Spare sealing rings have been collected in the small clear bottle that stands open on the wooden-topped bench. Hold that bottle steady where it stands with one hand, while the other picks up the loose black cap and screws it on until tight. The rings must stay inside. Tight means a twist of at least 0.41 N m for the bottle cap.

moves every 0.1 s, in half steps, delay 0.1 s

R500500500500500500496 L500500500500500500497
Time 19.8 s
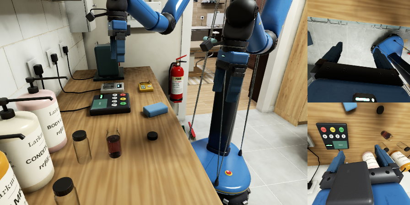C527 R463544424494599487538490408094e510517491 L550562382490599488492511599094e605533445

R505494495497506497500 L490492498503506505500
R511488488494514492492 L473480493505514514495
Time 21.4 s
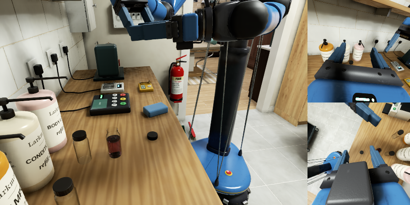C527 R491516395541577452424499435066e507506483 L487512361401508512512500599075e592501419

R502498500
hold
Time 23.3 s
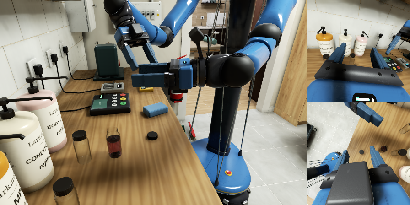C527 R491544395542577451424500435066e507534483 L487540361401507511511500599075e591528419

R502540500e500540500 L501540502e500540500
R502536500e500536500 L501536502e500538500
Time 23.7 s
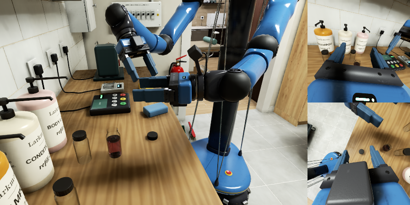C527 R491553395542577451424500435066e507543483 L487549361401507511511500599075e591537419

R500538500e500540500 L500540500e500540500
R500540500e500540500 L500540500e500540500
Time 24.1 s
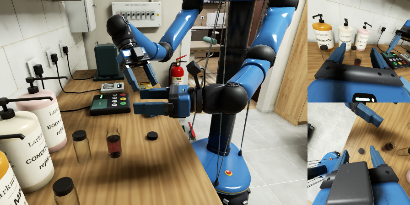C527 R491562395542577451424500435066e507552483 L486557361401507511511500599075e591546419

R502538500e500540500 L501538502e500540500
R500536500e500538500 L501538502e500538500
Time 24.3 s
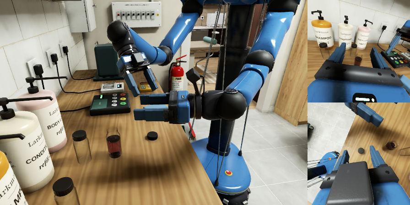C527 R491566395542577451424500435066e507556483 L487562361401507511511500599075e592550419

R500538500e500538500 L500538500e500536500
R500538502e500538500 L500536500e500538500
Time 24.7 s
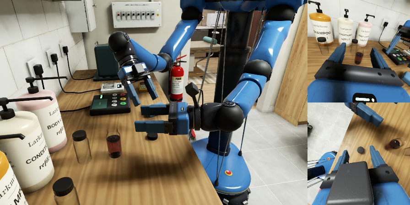C527 R491575395542577451424500435066e507565483 L487570361401507511511500599075e591559419

R502538500e500540500 L500538500e500540500
R502540500e500540500 L500538500e500540500
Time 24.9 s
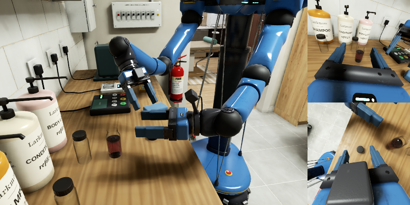C527 R491579395542577451424500435066e507569483 L487575361401507511511500599075e591563419

R500538500e500540500 L500538500e500540500
R500536500e498540500 L501538502e500542500
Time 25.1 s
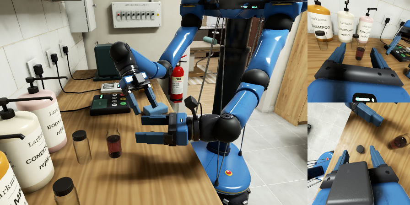C527 R491583395542577451424500435066e507574483 L487579361401507511511500599075e591568419

R500532500e498536500 L501532502e502542500
R500526500e499532498 L500524500e500538500
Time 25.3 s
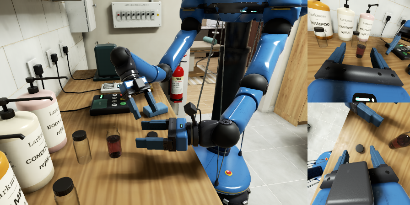C527 R491587395542577451424500435066e507576483 L487582361401507511511500599075e591570419

R501518502e498524500 L500518500e500526500
R501508502e500512500 Le500512500
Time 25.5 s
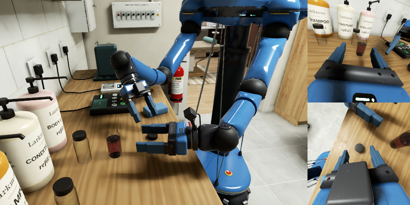C527 R491590395542577451424500435066e507581483 L487586361401507511511500599075e592576419

R500502500
hold
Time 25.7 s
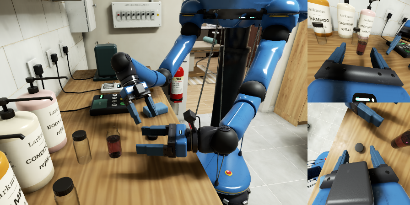C527 R491591395542577451424500435066e507581483 L486586361401507511511500599075e592576419

L502502500
hold
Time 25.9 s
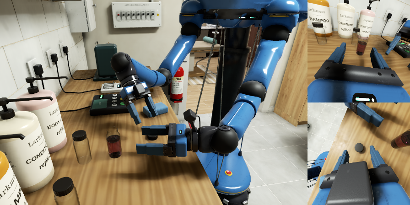C527 R491591395542577451424500435066e507581483 L487586361401507511511500599075e592576419

hold
R505514497500500500496
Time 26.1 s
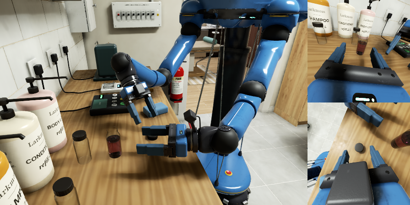C527 R491591395542577451424500435066e507581483 L487587361401507511511500599075e592576419

R512528493500500500493
R518540486
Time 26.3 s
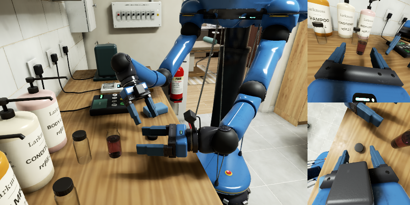C527 R492593394542577451424500435066e508582483 L487587361401507511511500599075e592576419

R519546482500500500490
R519544482
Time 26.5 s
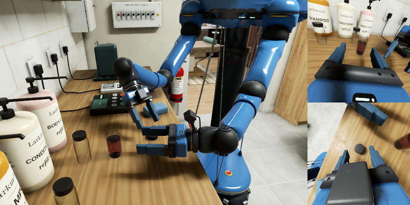C527 R493596393542577451424500435059e509583483 L487586361401507511511500599075e592576419

R516534485500500500497
R511520490
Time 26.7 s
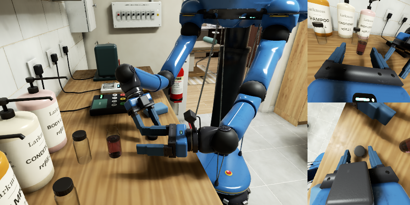C527 R496602390542577451424500435053e511584483 L487587361401507511511500599075e592576419

R506512493
hold
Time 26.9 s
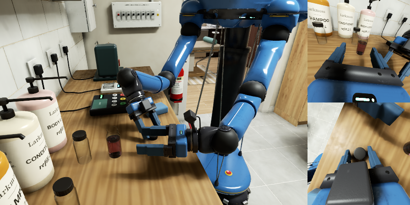C527 R497604389542577452424500435053e512584483 L487587361401507511511500599075e592576419

hold
R502502500500500500460
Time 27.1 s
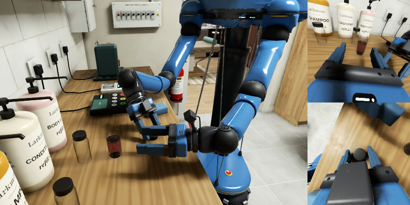C527 R497604389542577451424500435053e512585483 L487586361401507511511500599075e592576419

R502502500500500500460 L500500500
R502502500500500500460
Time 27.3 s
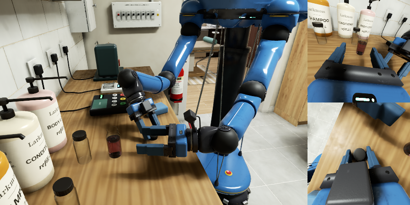C527 R497604389541577451424500435040e512585483 L487587361401507511511500599075e592576419

hold
hold
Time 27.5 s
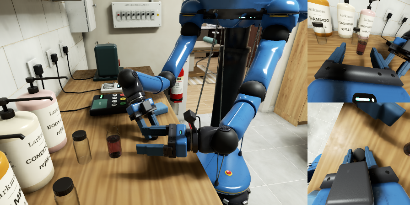C527 R497604389541577451424500435037e512585483 L487586361401507511511500599075e592576419

hold
R500488500
R498470500500504500500
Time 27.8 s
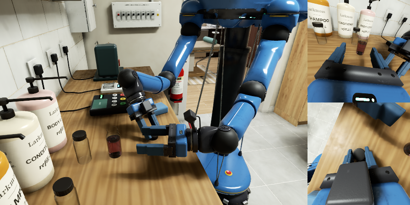C527 R497604389541577451424500435037e512585482 L487587361401507511511500599075e592576419

R488444491500514500500
R478424482500526500500 L500498502500500498500
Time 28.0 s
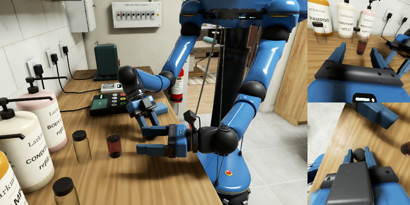C527 R496598388539577449421500439037e511583482 L487587361401507511511500599075e592576419

R470416478500532500500 L496500507501498494500
R465416475500532500500 L491504512501494490500
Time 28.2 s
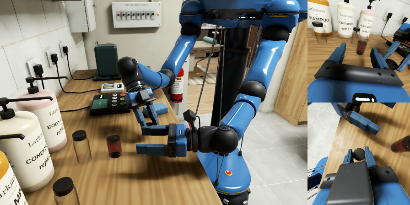C527 R492589386533577445414500449037e510579479 L486587361401509511511499599075e592577420

R453426465500532500500 L482508520502484484500
R443438457500534500500 L474510529501474480500
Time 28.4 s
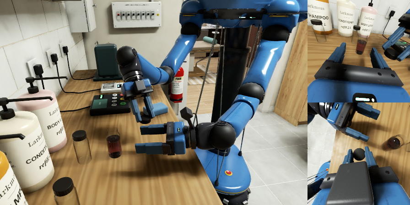C527 R487580382526577441408500460037e509573477 L484588363401515505505498600075e591582423

R432460452500534500500 L471508532500468484500
R426480448498532501500 L474504529498468493500
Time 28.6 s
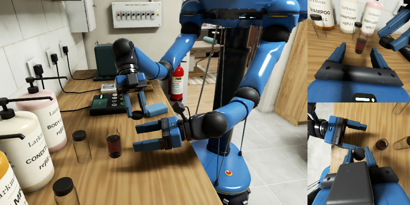C527 R480575376518577439404501472037e507565474 L481589367403522493493498600075e591588430

R430494449498528501500 L480502524498474501500
R439502456500522502500 L485500519499480504500
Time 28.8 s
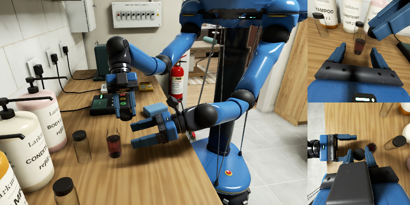C527 R472575371512577437402501483037e505558472 L479589370404521483482499598075e590593435

R458504469500514502500 L491500512499486504500
R475504483 L494500507497492503500
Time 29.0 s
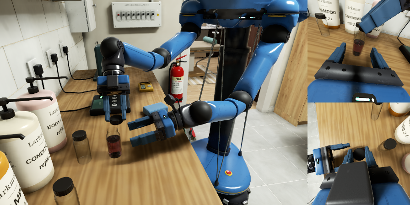C527 R467575367508577436401501488037e503550470 L478589371405520477477499597075e590595438

R489502493 L497498503498496501500
hold
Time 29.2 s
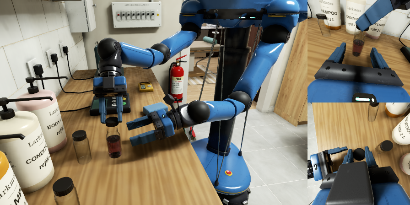C527 R466575366507577436401500489037e503547470 L477589371405519476475500597075e590595439

R500500500
L502500500
hold
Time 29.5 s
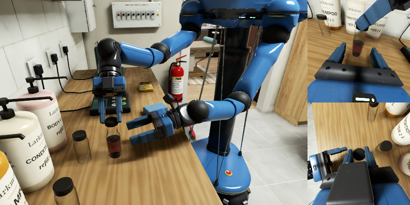C527 R466575366507577436401500489037e503547470 L477589371405519475475500597075e590595439

L500502500500500502497
R502500500 L492508498499500504500
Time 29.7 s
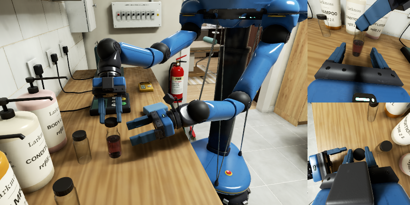C527 R466575366507577436401500489037e503547470 L477589371405519475475500597075e590595439

R502502500 L484516496498500508500
R500504500 L473522493497500514500
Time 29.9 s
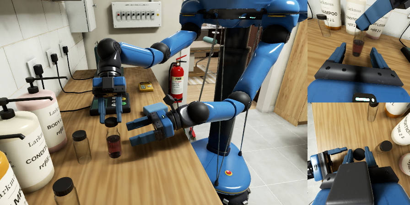C527 R466575366507576436401500489037e503547470 L477590371405518475475500597072e590595439

R500506500 L463524491496500516495
R500506502 L457520489497500512500
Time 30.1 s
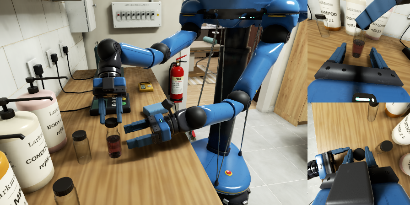C527 R466576366507577436401500489037e503548470 L473593370404511475475500597067e587592438

R500506502 L457512489
L463506491
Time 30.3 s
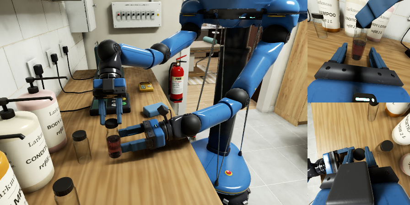C527 R466577366507577436401500489037e503548470 L468595369403507475475500597067e583587435

R500502500 L469502492500500500495
R502502500 L479500495
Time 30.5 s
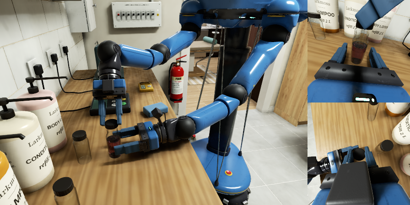C527 R465577366507577436401500489037e503548470 L464596368403507475475500597062e580581433

L488500497
hold
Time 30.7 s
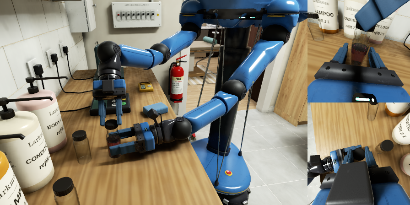C527 R466578366507577436401500489037e503549470 L462596367403507475475500597062e578578433

L498498500
hold
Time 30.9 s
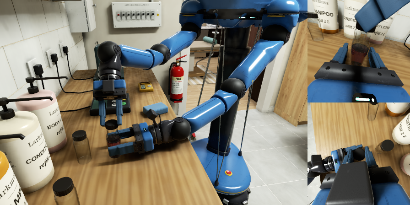C527 R466578366507577436401500489037e503549470 L461596367403507475475500597062e578577432

L500500500500500500460
L500500500500500500460
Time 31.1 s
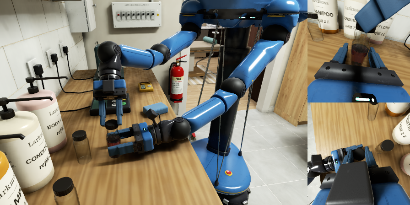C527 R466578366507577436401500489037e503549470 L461596367403507475475500597062e578577432

L500498500500500500460
hold
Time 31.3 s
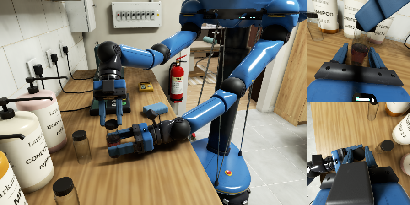C527 R466578366507577436401500489037e503549470 L461596367403507475475500597062e578577432

hold
L501500502500500500460
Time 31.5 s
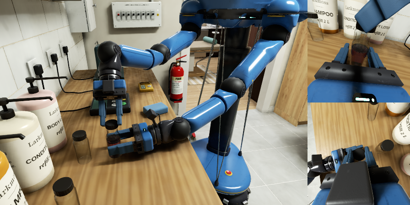C527 R466578366507577436401500489037e503549470 L461596367403507475475500597044e578577432

L501500502500500500490
L500500500500500500490
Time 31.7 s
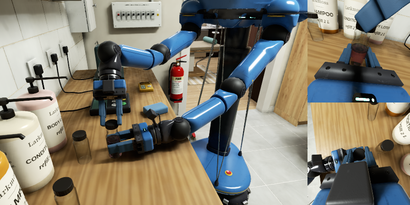C527 R466578366507577436401500489037e503549470 L461596367403507475475500597043e578577432

L500500500500500500490
hold
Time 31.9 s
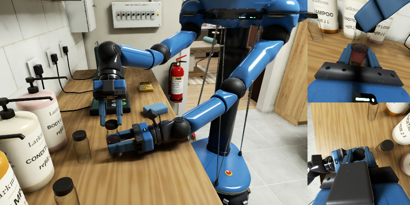C527 R466577366507577436401500489037e503549470 L461596367403507475475500597043e578577432

hold
hold
